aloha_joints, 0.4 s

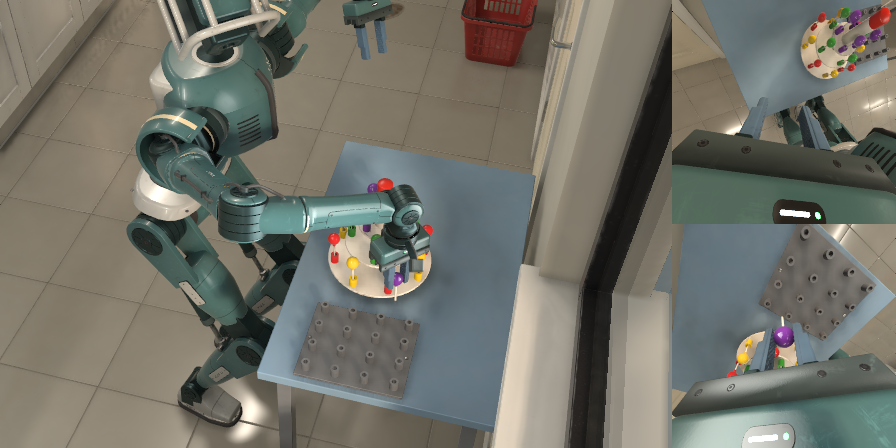R joints 114 38 -119 85 -70 79 78, 526 -230 187, 0 0 -100, -62 -78 0, 25. L joints 113 83 -65 133 -59 96 -144, 294 259 353, 31 -29 -91, -42 -90 15, 44. Torso joints 334. Base. Camera 821 -1385 1577, -24 65 -72, 93 36 2
[1.973, 1.449, -1.134, 2.326, -1.027, 1.684, -2.510, 0.40, 1.990, 0.663, -2.070, 1.477, -1.220, 1.383, 1.369, 0.23, 0.334, 0.000, 0.000, 0.000]

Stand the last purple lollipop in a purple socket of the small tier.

[1.973, 1.450, -1.133, 2.326, -1.026, 1.684, -2.510, 0.40, 2.055, 0.529, -1.989, 1.574, -1.151, 1.424, 1.596, 0.01, 0.334, 0.000, 0.000, 0.000]
